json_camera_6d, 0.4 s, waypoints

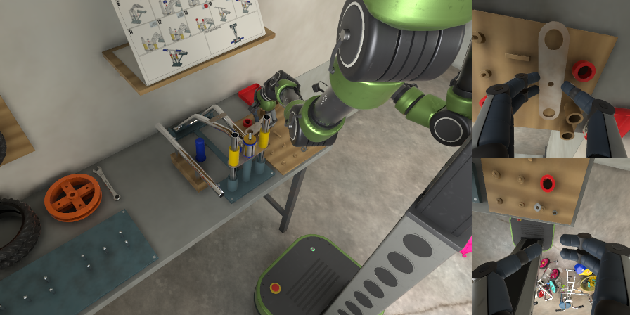R 314 -120 1179, -3 64 77, 59 -61 53, 25, tips 0 -22 130, 12 21 131, -12 20 131. L 99 -136 1317, -4 64 77, -68 -58 45, 32, tips 0 24 145, 12 -25 147, -12 -25 146. Base. Camera 960, 4 -64 -77
{"right": {"position": [0.314, -0.120, 1.179], "rotation": [-0.809, -0.469, 0.356, 0.587, -0.609, 0.534], "gripper": 0.025, "thumb": [0.000, -0.022, 0.130], "index": [0.012, 0.021, 0.131], "middle": [-0.012, 0.020, 0.131]}, "left": {"position": [0.099, -0.136, 1.317], "rotation": [-0.734, 0.502, -0.458, -0.678, -0.582, 0.450], "gripper": 0.032, "thumb": [0.000, 0.024, 0.145], "index": [0.012, -0.025, 0.147], "middle": [-0.012, -0.025, 0.146]}, "base": [0.000, 0.000, 0.000]}

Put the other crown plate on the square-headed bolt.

{"right": {"position": [0.314, -0.120, 1.179], "rotation": [-0.809, -0.469, 0.356, 0.587, -0.609, 0.533], "gripper": 0.024, "thumb": [0.000, -0.022, 0.130], "index": [0.012, 0.021, 0.131], "middle": [-0.012, 0.020, 0.131]}, "left": {"position": [0.096, -0.137, 1.311], "rotation": [-0.734, 0.502, -0.458, -0.678, -0.581, 0.450], "gripper": 0.017, "thumb": [0.000, 0.012, 0.141], "index": [0.012, -0.013, 0.144], "middle": [-0.012, -0.014, 0.143]}, "base": [0.000, 0.000, 0.000]}
